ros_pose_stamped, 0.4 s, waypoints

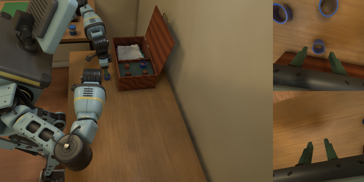R 391 -187 140, 0 0 -100, 1 100 0, 32. L 468 148 60, 13 0 -99, 2 100 0, 60. Base. Camera 407 -810 959, 18 64 -74, 98 -19 7
right_pose: {position: {x: 0.3910, y: -0.1867, z: 0.1398}, orientation: {x: -0.007, y: -1.000, z: 0.001, w: 0.001}}
right_gripper: {position: 0.0318}
left_pose: {position: {x: 0.4676, y: 0.1480, z: 0.0601}, orientation: {x: 0.011, y: 0.998, z: 0.000, w: 0.066}}
left_gripper: {position: 0.0599}
base: {forward: 0.0000, left: 0.0000, turn_left: 0.000}

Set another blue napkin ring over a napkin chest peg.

right_pose: {position: {x: 0.3912, y: -0.1865, z: 0.1395}, orientation: {x: -0.007, y: -1.000, z: 0.001, w: 0.002}}
left_pose: {position: {x: 0.4704, y: 0.1476, z: 0.0248}, orientation: {x: 0.011, y: 0.998, z: -0.001, w: 0.065}}
base: {forward: 0.0000, left: 0.0005, turn_left: 0.000}
